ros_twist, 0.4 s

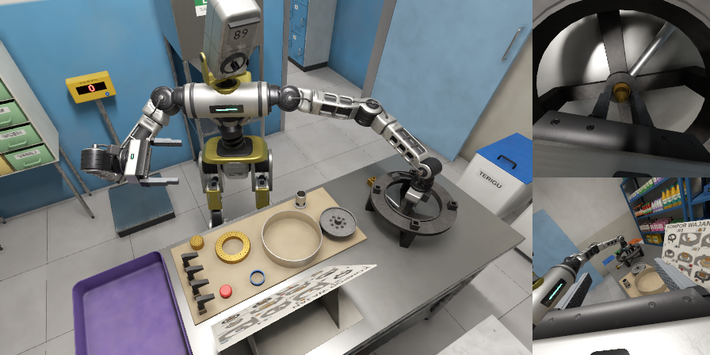R 410 -118 402, -6 99 -10, 96 3 -28, 110. L 324 672 54, 1 0 -100, -74 67 0, 32. Base. Camera 1018 111 946, -70 2 -71, 4 100 -1

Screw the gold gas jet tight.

right_twist: {linear: {x: 0.000, y: 0.000, z: 0.000}, angular: {x: 0.00, y: 0.00, z: 0.00}}
right_gripper: {position: 0.110}
left_twist: {linear: {x: -0.002, y: 0.001, z: -0.001}, angular: {x: 0.01, y: -0.02, z: 0.47}}
left_gripper: {position: 0.032}
cmd_vel: {linear: {x: 0.000, y: 0.000}, angular: {z: 0.000}}
